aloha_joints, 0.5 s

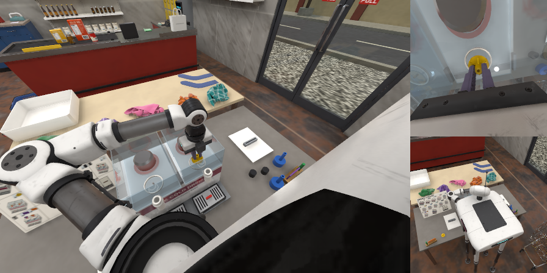R joints -37 97 82 135 80 91 82, 532 -173 268, 1 0 -100, 0 -100 0, 15. Torso joints 673. Base. Camera 238 -40 743, 58 -34 -74, -51 -86 0
[-0.648, 1.690, 1.436, 2.349, 1.398, 1.584, 1.436, 0.14, 0.673, 0.000, 0.000, 0.000]

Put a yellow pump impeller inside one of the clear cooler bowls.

[-0.654, 1.672, 1.483, 2.356, 1.443, 1.564, 1.432, 0.00, 0.673, 0.000, 0.000, 0.000]
